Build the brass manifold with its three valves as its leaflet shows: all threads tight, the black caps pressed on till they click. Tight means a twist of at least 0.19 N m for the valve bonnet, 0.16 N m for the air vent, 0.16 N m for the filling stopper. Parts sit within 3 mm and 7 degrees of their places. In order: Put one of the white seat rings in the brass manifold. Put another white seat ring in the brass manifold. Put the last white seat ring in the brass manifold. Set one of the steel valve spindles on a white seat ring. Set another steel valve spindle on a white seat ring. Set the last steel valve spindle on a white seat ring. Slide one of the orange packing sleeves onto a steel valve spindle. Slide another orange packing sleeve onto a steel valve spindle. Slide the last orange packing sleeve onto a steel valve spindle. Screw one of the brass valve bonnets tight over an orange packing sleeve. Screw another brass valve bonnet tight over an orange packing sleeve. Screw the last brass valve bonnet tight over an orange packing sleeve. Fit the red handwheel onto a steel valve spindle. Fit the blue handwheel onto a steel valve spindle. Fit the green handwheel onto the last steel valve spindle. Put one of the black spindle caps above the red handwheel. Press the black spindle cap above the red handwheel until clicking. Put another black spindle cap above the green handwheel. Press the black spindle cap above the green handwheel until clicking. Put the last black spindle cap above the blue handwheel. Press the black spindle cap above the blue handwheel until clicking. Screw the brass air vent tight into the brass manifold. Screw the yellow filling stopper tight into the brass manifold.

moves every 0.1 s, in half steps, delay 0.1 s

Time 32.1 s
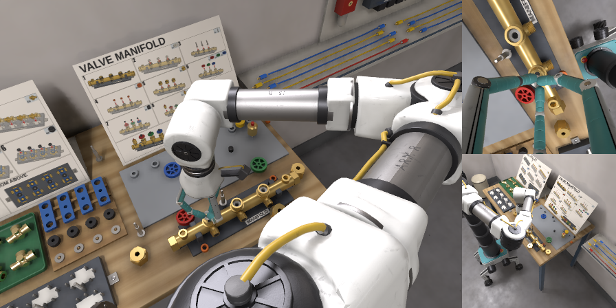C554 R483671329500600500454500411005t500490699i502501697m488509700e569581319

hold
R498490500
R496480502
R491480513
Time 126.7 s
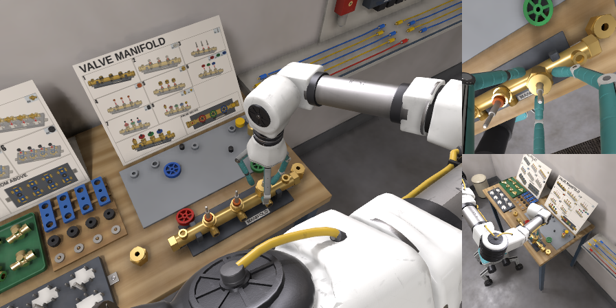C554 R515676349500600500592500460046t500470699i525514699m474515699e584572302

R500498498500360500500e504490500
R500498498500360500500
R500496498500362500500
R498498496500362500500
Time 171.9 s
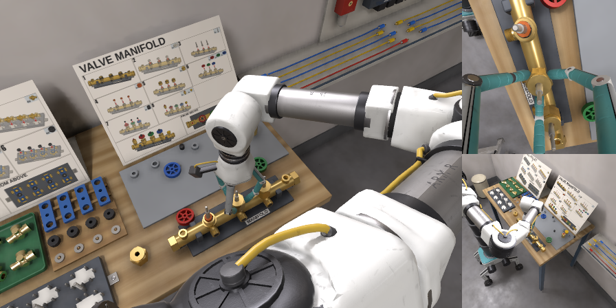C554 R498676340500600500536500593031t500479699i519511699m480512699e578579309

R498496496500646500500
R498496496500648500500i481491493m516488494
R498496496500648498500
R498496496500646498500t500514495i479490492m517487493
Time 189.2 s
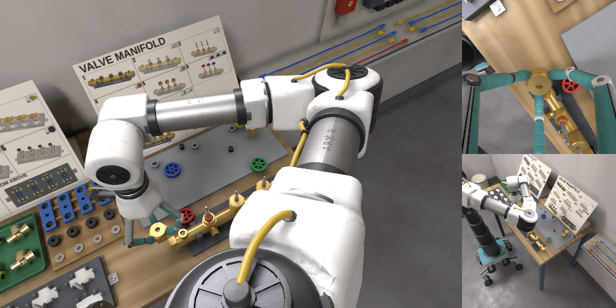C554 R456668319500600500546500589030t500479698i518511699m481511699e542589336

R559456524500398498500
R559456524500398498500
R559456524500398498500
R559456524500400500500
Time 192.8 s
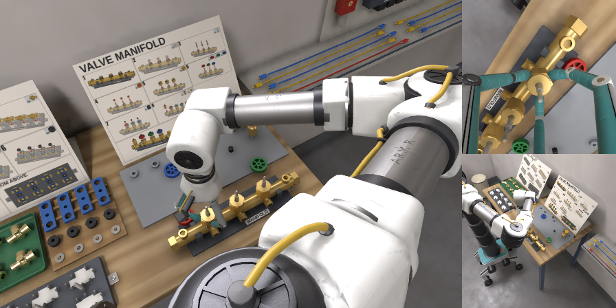C554 R482675330499600502447498585030t500479698i518511699m481512699e567579321

R498500496500642500500e500506498
R498500496500644500500
R498500496500644500500
R498500496500644500500
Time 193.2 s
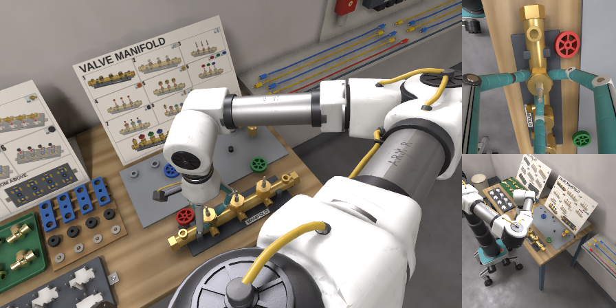C554 R482675330500600502520498598030t500479698i518511699m481512699e567581321

R498500496500644500500
R498500496500644500500
R498500496500644500500
R498500498500644500500t500517495m525484490e503506494
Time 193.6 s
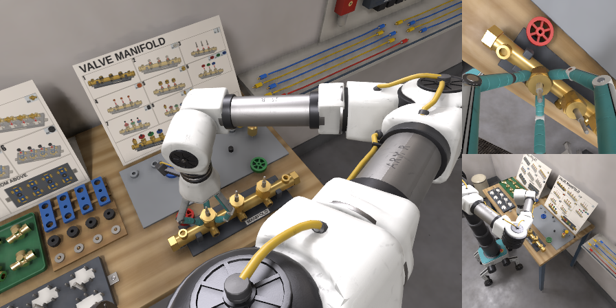C554 R481675330501600501584499555030t500480698i519511699m482513699e566583321

R498500498500644500500
R498500498500644500500
R498500496500644500500
R498500496500642500500
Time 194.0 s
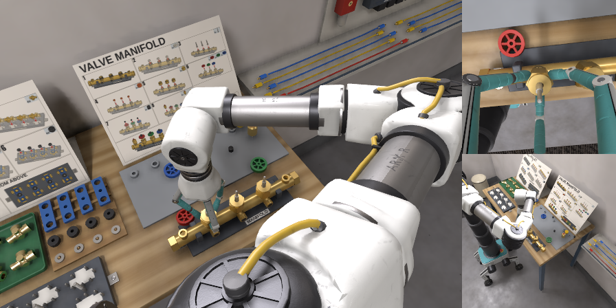C554 R481676330501600500598499479030t500480698i519511699m482512699e566584320

R500500496500642500500e507502491
R500500496500642500500
R500500496500644500500
R500500496500644500500i472487490m523484490
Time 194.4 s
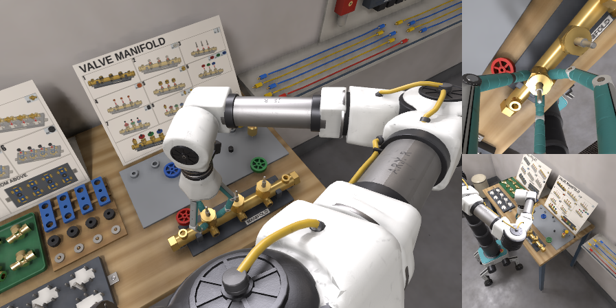C554 R482676330501600499555499417030t500479698i519511699m482512699e567586320

R500500496500644500500
R498500496500644500500
R498500496500644500500
R498498496500642500500e511502489
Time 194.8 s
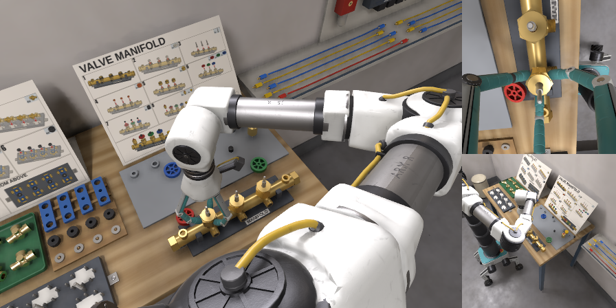C554 R482676330500600499479499402030t500479698i519511699m482512699e568587318

R498498496500642500500
R498498496500642500500
R498498496500644502500
R498500496500636502500t500513496i479490492m518488493e511500489
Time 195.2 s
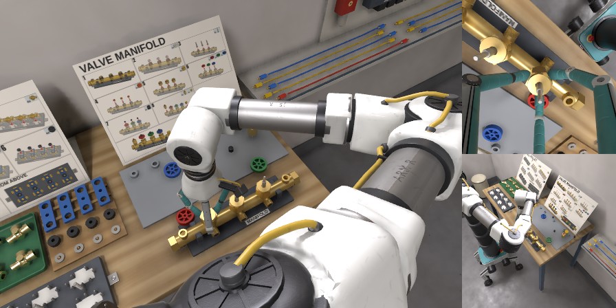C554 R482676330499600499416499445030t500479698i518511699m481511699e569588317

R498500496500602500500t500505499i493497498m506496498
R498500496500562500500t500499500i501500500m500501500
Rt500499500i501501500m499501500
Rt500499500i501501500m499501500
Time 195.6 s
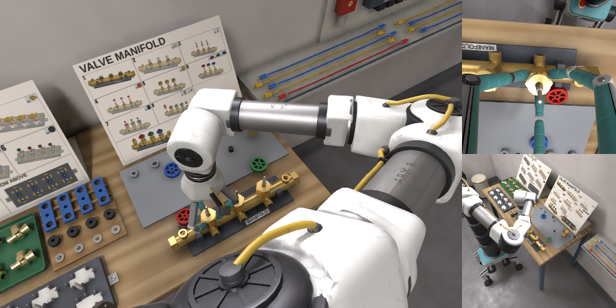C554 R482676330498600500400498495033t500477699i520511699m480512699e569589316

Rt500499500i501502500m498501500
Rt500495500i505503500m496502500
Rt500494500m496502500
Rm496501500
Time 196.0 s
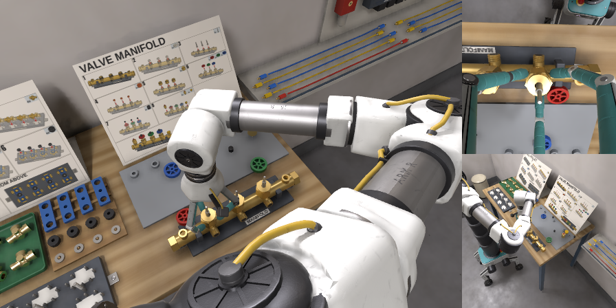C554 R482676330498600500400498498041t500473699i523514699m477514699e569589316

R500496498500494498500
R498496498500484496500
R496496498500456496500
R496496496500420498500
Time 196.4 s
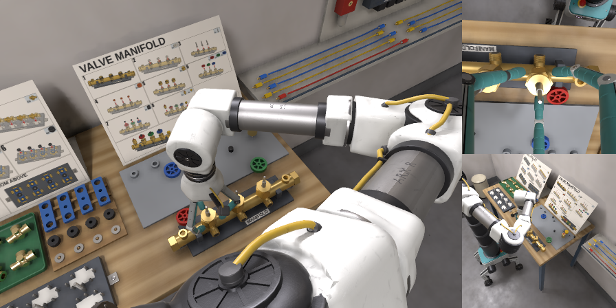C554 R482676330499600500400499493047t500470699i525515699m474515699e569589317

R498496496500388500500
R500496496500370500500
R500498498502364500500e504482502
R498498498502362500500
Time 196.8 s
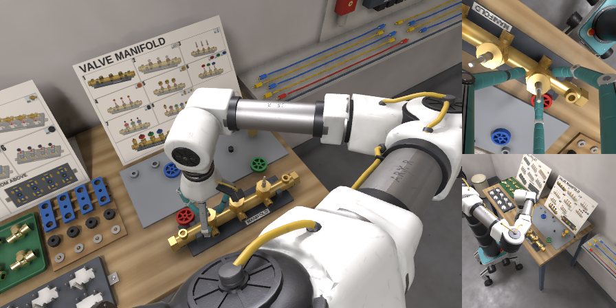C554 R482675330500600500421500439047t500470699i525515699m474515699e568589317

R498498498500362500500
R500498496500360500500
R500498496500360500500
R500498496500360500500
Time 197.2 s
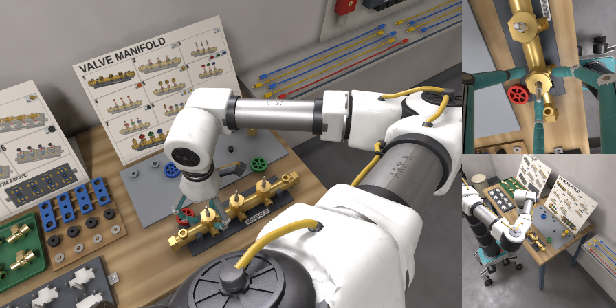C554 R482676330500600500485500401047t500470699i525515699m474515699e568587318

R498498496500360500500
R498498498500360500500e502482504
R498498498500360500500
R498498498502360500500
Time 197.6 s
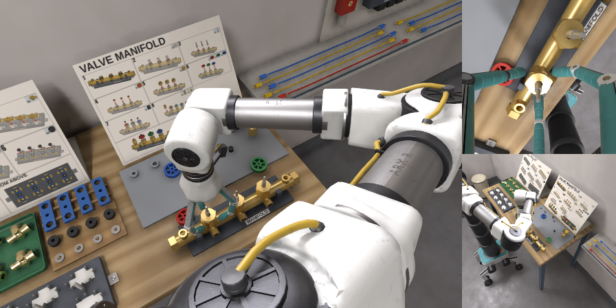C554 R482676330500600500558500419047t500470699i525515699m474515699e568586319

R500498496500362500500
R500498496500362500500
R498496498500362500500
R498498498500360500500
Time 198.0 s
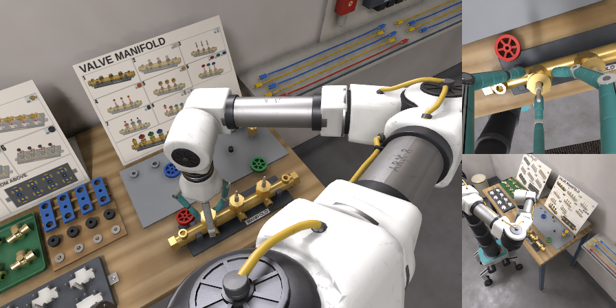C554 R482676330500600500598500481047t500470699i525515699m474515699e567584320

R498498496500360500500
R500498496500360500500
R500496498500360500500e506484499
R500498498500360500500
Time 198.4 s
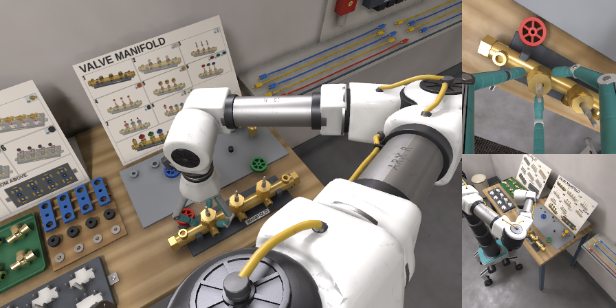C554 R482676330500600500583500555047t500470699i525515699m474515699e567583320

R498498498500360500500
R498498496500360500500
R498498496500360500500
R500498496500360500500
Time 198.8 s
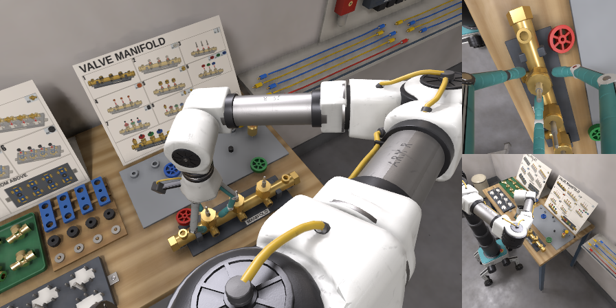C554 R482676330500600500521500598047t500470699i525515699m474515699e567582321

R500498498500374500500t500504500i496498500m504498500
R500498498500398500500e504490498
R498498498500430500500i496498500
Rt500503500i496498500m503498500
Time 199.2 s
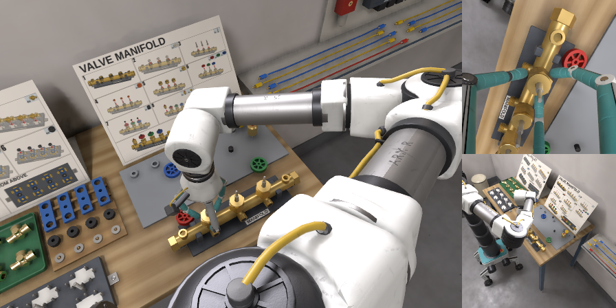C554 R482676330500600500457500590039t500474699i522513699m478513699e567581321

Rt500503500i496498500m503498500
Rt500503500i496498500m503498500
R500496496500498500500t500503500i501500500m499500500
Ri495497498m505497498
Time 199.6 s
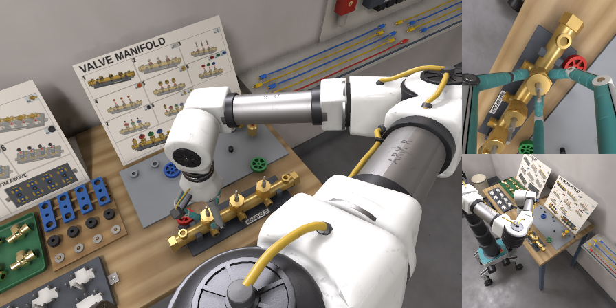C554 R482676330500600500447500585034t500476699i520512700m479512699e567580321

Rt500510497i485491495m516491495
R498498498500508498500t500517494i475485490m525486491
R498498496500544498500t500519493i474485489m526485490
R498498496500588500500t500518494
R498496496500622500500
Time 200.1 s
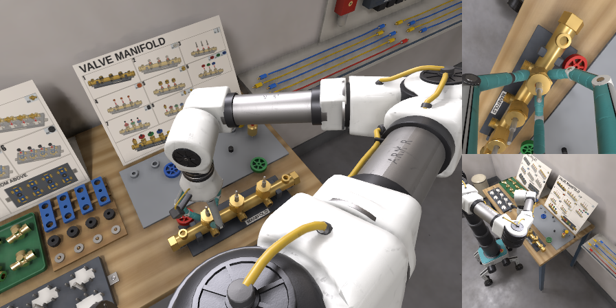C554 R482676330500600500451500587030t500478698i519510699m481511699e566580322

R500496496500638500500i474486490e505500493
R500496496500644500500
R500496496500646500500
R500496496500646500500
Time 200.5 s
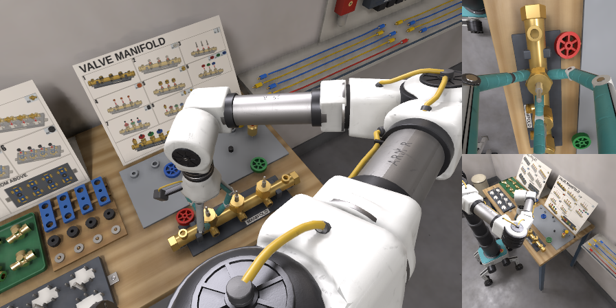C554 R482676330500600500519500598030t500479698i518510699m481511699e567581321

R500496496500646500500
R498496496500646500500
R498496496500648500500
R498496496500648500500i473487489m524485490
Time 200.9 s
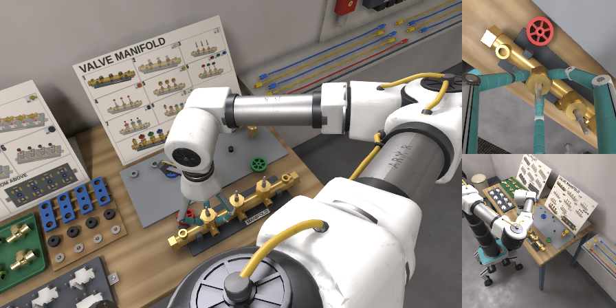C554 R482676330500600500584500554030t500479698i519510699m481512699e567583320

R498496496500646500500e505502493
R498496496500646500500
R498496496500646500500
R498496496500646500500
